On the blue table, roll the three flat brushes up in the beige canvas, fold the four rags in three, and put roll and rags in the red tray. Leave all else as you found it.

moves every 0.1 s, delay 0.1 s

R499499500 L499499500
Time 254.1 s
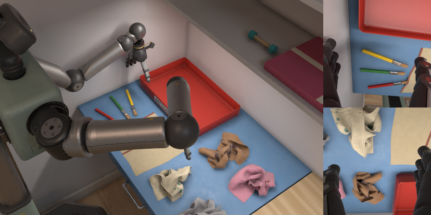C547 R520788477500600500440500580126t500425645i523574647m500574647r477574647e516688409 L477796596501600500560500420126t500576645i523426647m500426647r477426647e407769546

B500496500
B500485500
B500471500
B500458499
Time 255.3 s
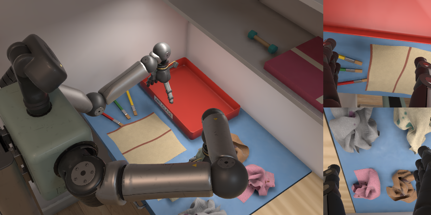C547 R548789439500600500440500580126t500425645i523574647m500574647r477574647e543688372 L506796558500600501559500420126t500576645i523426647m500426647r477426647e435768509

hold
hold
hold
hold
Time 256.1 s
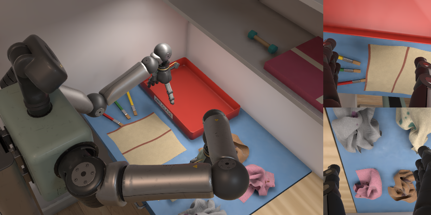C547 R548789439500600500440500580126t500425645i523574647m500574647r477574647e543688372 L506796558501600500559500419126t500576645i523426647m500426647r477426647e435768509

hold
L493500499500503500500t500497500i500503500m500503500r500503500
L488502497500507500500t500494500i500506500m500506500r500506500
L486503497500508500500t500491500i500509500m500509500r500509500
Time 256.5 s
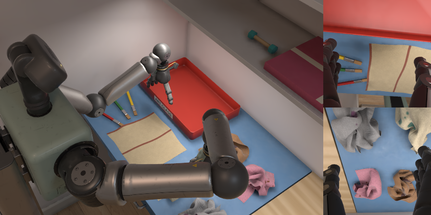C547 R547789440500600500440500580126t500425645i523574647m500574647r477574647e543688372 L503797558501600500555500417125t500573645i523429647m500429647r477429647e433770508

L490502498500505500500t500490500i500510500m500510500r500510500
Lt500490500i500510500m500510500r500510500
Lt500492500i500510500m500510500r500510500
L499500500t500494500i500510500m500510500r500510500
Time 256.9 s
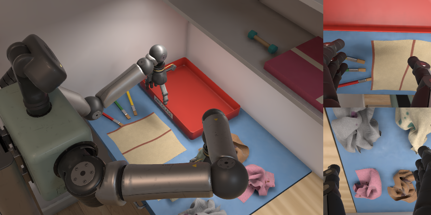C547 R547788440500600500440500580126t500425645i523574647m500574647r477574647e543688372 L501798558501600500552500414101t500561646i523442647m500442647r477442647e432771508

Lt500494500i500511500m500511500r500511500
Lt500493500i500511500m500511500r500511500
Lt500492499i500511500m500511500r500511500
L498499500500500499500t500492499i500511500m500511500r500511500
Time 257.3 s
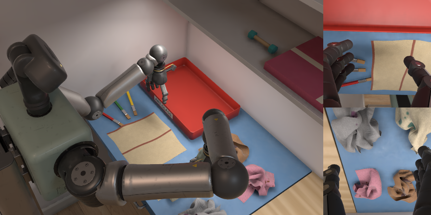C547 R547788439500600500440500580126t500425645i523574647m500574647r477574647e543688372 L501798558501600500552500414081t500554646i523455647m500455647r477455647e432772508

L498499499t500491500i500512500m500512500r500512500
Lt500491500i500512500m500512500r500512500
Lt500490500i500512500m500512500r500512500
Lt500490500i500505500m500505500r500505500
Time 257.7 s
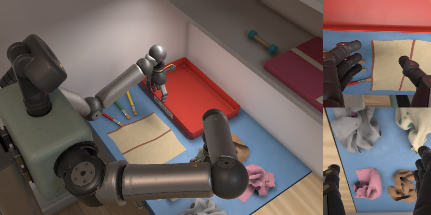C547 R547788439500600500440500580126t500425645i523574647m500574647r477574647e543688372 L501798558501600500552500414058t500544645i523469647m500469647r477469647e431772507

Lt500490500i500505500m500505500r500505500
Lt500489500
Lt500489500
Lt500491498i500506499m500506499r500506499
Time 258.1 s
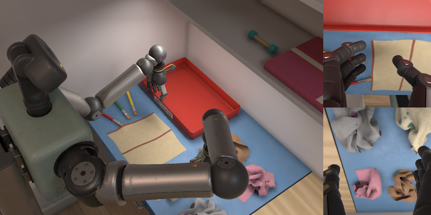C547 R547788439500600500440500580126t500425645i523574647m500574647r477574647e543688372 L501798558501600500552500414041t500533645i523474647m500474647r477474647e431772507

L498500500501501500500t500499500i500500499m500500499r500500499
L494501500501503499500t500498500i500499500m500499500r500499500
L488503499502506498500
L482507497503510498500t500498500
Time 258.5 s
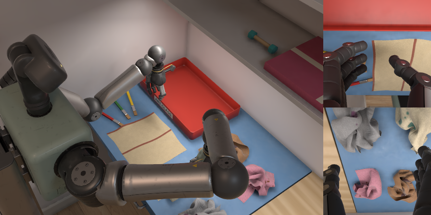C547 R547789440500600500440500580126t500425645i523574647m500574647r477574647e543688372 L499798557503600502548501412037t500529645i523474647m500474647r477474647e429774506

L478510496503513497500
L476510497504514496500
L475510497504515496500
L475510496503515498500
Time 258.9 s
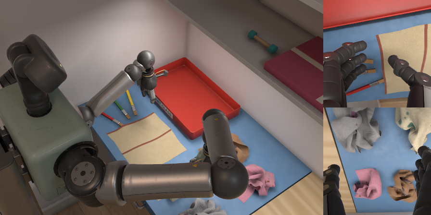C547 R547788439500600500440500580126t500425645i523574647m500574647r477574647e543688372 L489803556509599507528504404036t500528645i523474647m500474647r477474647e420781499

L475510495503515499500
L475510496502515500500
L475509496501515501500
L475509496501515501500
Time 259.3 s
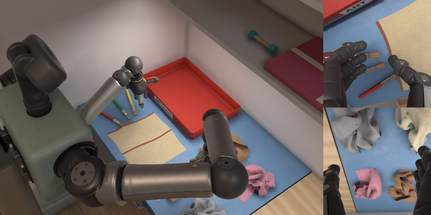C547 R547788439500600500440500580126t500425645i523574647m500574647r477574647e543688372 L478807554511599508506508400036t500528645i523474647m500474647r477474647e413786491

L474509496501515501500
L474509496501515502500
L473508496501515502500
L473508495501515502500
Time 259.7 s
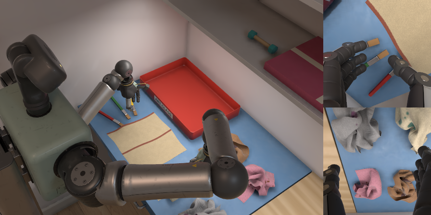C547 R547788439500600500440500580126t500425645i523574647m500574647r477574647e543688372 L467812552510599508483509402036t500528645i523474647m500474647r477474647e408789484

L474508495501514502500
L478506496501512501500
L484504497501509501500
L492502499
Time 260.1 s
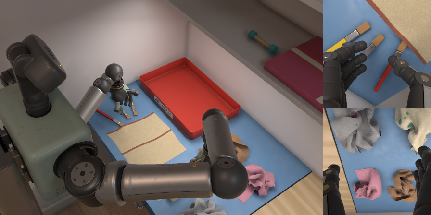C547 R547788439500600500440500580126t500425645i523574647m500574647r477574647e543688372 L458814550510599508465511407036t500528645i523474647m500474647r477474647e404790477

hold
hold
L499499500
L498499499500501500500
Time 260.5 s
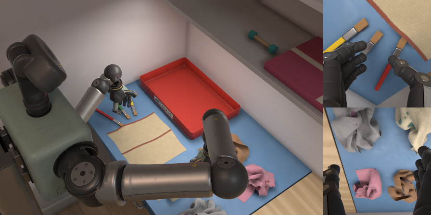C547 R547789440500600500440500580126t500425645i523574647m500574647r477574647e543688372 L458815550509599508464511407036t500528645i523474647m500474647r477474647e404790477

L493501499499503501500
L488504499498505502500
L482507499498508503500
L477508498498511504500
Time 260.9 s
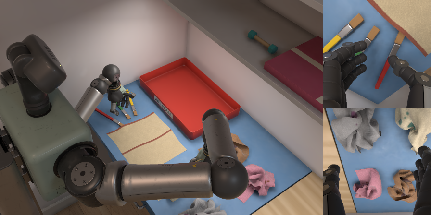C547 R547789439500600500440500580126t500425645i523574647m500574647r477574647e543688372 L453817550507600505457507410036t500528645i523474647m500474647r477474647e404790476

L474509498497513504500
L475509498497512504500
L480507499498510504500
L485504499499507503500
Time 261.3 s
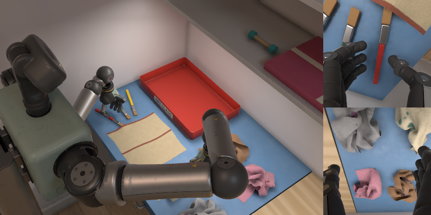C547 R547788439500600500440500580126t500425645i523574647m500574647r477574647e543688372 L443821549502600500442501419036t500528645i523474647m500474647r477474647e402790474

L491502500499504502500
hold
L499500500500500500500
hold
hold
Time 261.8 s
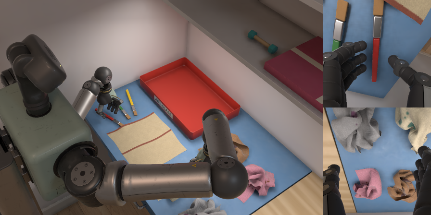C547 R547788440500600500440500580126t500425645i523574647m500574647r477574647e543688372 L441821549500600500439500421036t500528645i523474647m500474647r477474647e401790473

L499501500
L499503500
L499505500
L499506500
L499505500
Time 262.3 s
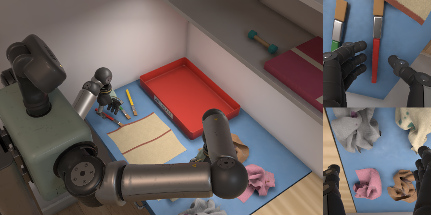C547 R547788440500600500440500580126t500425645i523574647m500574647r477574647e543688372 L441823549500600500439500421036t500528645i523474647m500474647r477474647e401791473

L499505499
L499505499
L499505500
L500505500
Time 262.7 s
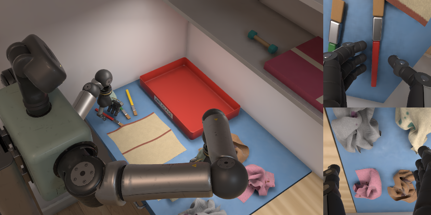C547 R547788439500600500440500580126t500425645i523574647m500574647r477574647e543688372 L441826549500600500439500421036t500528645i523474647m500474647r477474647e400791473

L500505500
L499505500
L499505500
L499505500
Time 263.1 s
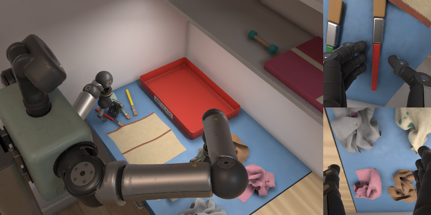C547 R547788440500600500440500580126t500425645i523574647m500574647r477574647e543688372 L441828549500600499439500421036t500528645i523474647m500474647r477474647e399791473

L499499500
L499499499
hold
hold
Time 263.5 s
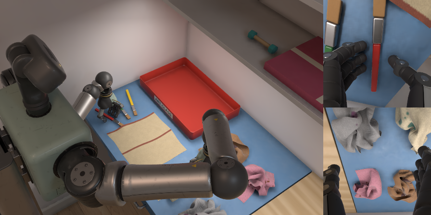C547 R547789440500600500440500580126t500425645i523574647m500574647r477574647e543688372 L441828549500600500439500421036t500528645i523474647m500474647r477474647e399791473

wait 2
Li500501500m500501500r500501500
Lt500496500i500504500m500504500r500504500
Lt500495500i500505500m500505500r500505500
Lt500495500i500505500m500505500r500505500
Lt500495500i500505500m500505500r500505500
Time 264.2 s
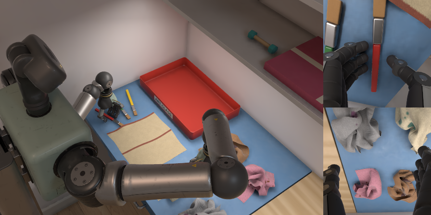C547 R547788440500600500440500580126t500425645i523574647m500574647r477574647e543688372 L441828549500600500439500421028t500524645i523479647m500479647r477479647e399791473

Lt500495500i500505500m500505500r500505500
Lt500495500i500505500m500505500r500505500
Lt500495500i500505500m500505500r500505500
Lt500495500i500505500m500505500r500505500
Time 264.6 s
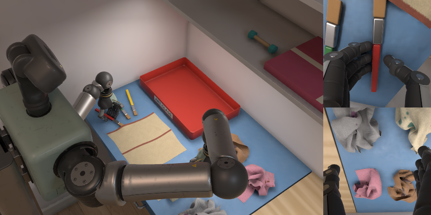C547 R547788440500600500440500580126t500425645i523574647m500574647r477574647e543688372 L441828549500600500439500421017t500519645i523484647m500484647r477484647e399791473

Lt500495500i500505500m500505500r500505500
Lt500495500i500505500m500505500r500505500
Lt500500499i500506500m500506500r500506500
Lt500497499i500501499m500501499r500502499
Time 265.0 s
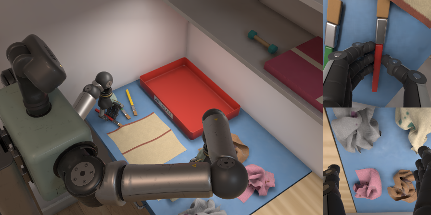C547 R547788439500600500440500580126t500425645i523574647m500574647r477574647e543688372 L441828549500600500439500421010t500516645i523488647m500489647r477489647e399791473

Lt500493497i500502498m500502498r500502498
L499501500t500489496i500502498m500502498r500502498
Lr500503498
Li500504499m500504499r500504499
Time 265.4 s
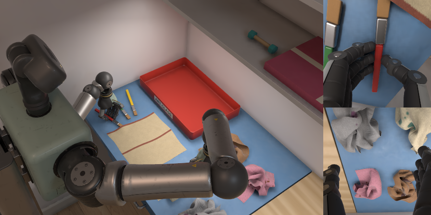C547 R547788439500600500440500580126t500425645i523574647m500574647r477574647e543688372 L441828549500600500439500421009t500515645i523488646m500488646r477488646e399791473

Lt500492497
hold
hold
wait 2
L497500502
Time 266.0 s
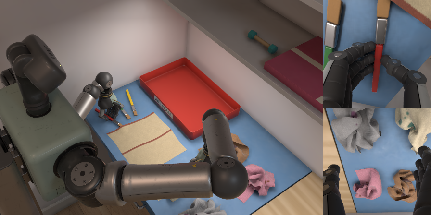C547 R547788439500600500440500580126t500425645i523574647m500574647r477574647e543688372 L441828549500600500439500421009t500515645i523488647m500489647r477488647e399791473

L494499504
L493496504
L495492504501500499500
L498486501502501498500
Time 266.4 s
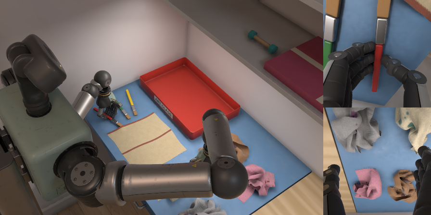C547 R547788440500600500440500580126t500425645i523574647m500574647r477574647e543688372 L439827551501600500439500421009t500515645i523488647m500488647r477488647e399791473

L500482498502502497500
L502484496502503497500
L504489494502504498500
L509495488501505499500
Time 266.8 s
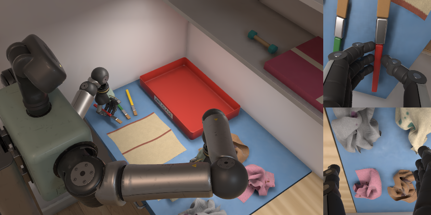C547 R547788439500600500440500580126t500425645i523574647m500574647r477574647e543688372 L440821549504600503436505424009t500515645i523488647m500488647r477488647e401790471

L515498482501506500500
L521500474500506500500
L524500468500507500500
L528499464500507500500
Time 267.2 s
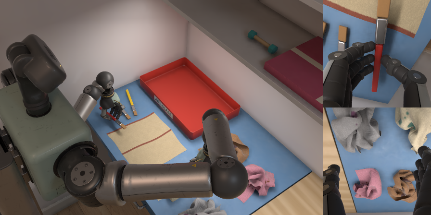C547 R547788440500600500440500580126t500425645i523574647m500574647r477574647e543688372 L450820539505600504429506430009t500515645i523488647m500488647r477488647e400790466

L529500463500507500500e489501498
L529500462500507500500e491501501
L528500463500507500500e497500499
L526500467499506500500e503500499
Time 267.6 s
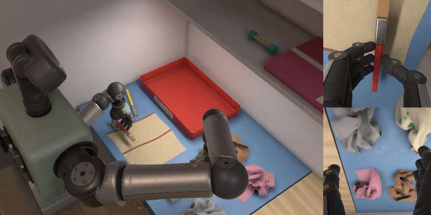C547 R547788439500600500440500580126t500425645i523574647m500574647r477574647e543688372 L463820523504600504422506438009t500515645i523488647m500488647r477488647e396791465

L523501469499505501500e506500500
L521504472499504502500
L518507475498503502500
L513507480498503502500
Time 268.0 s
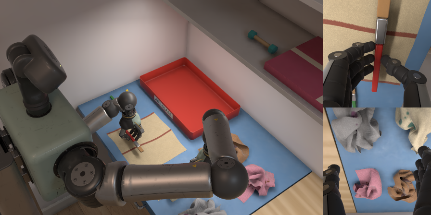C547 R547789439500600500440500580126t500425645i523574647m500574647r477574647e543688372 L473822510501600502418502443009t500515645i523488647m500488647r477488647e398791466

L509505486498502501500
L504503493
hold
hold
